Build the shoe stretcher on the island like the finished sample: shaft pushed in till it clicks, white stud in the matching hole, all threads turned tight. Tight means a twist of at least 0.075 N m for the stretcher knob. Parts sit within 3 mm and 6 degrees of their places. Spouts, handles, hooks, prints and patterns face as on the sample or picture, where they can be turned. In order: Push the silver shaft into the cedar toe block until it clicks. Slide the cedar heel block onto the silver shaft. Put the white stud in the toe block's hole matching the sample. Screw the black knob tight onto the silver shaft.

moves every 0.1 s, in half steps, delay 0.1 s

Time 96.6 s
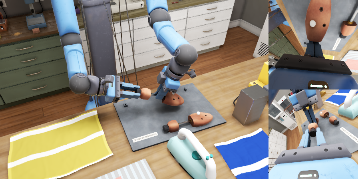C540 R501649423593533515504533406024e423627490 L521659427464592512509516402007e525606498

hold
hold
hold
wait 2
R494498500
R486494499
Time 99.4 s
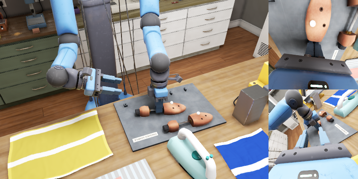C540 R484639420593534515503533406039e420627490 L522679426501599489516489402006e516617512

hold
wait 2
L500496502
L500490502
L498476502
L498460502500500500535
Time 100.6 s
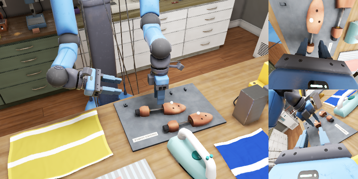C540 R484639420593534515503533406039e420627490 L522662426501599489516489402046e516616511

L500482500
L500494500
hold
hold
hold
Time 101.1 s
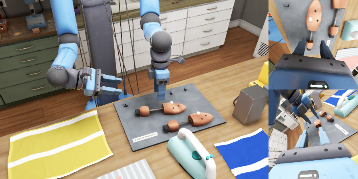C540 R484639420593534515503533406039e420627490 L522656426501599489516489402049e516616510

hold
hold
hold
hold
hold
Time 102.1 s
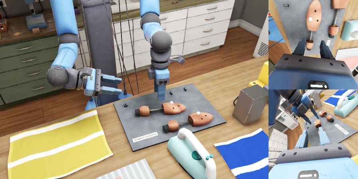C540 R484639420593534515503533406039e420627490 L522656426501599489516489402049e516616510

done
